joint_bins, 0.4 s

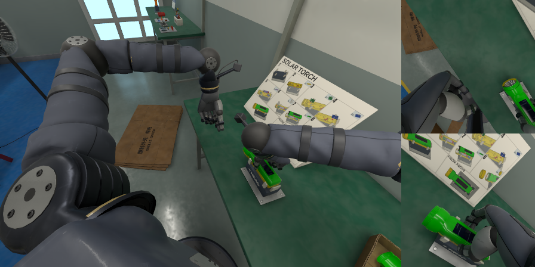R joints 98 1 -108 102 69 -96 134, 464 34 79, -3 0 -100, 84 -55 -2, 36, tips 16 19 125, 24 70 125, 5 70 124, -10 43 56, -22 42 51. L joints 110 58 -113 103 113 -80 99, 459 221 154, -39 -67 -63, -33 -54 77, 5, tips 15 -33 125, 16 -61 125, 6 -44 74, -10 -41 66, -21 -39 59. Torso joints 635. Base. Head 37 48. Camera 109 47 545, 54 40 -74, 60 -80 0

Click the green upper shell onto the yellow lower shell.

126 127 126 127 126 129 128 55 130 138 119 127 122 124 127 122 124 128 128 128 128 128 128 128 128 128 127 128 128 128 12 128 128 128 128 128 128 128 128 128 128 128 128 128 128 128 127 128 128 128 128 128
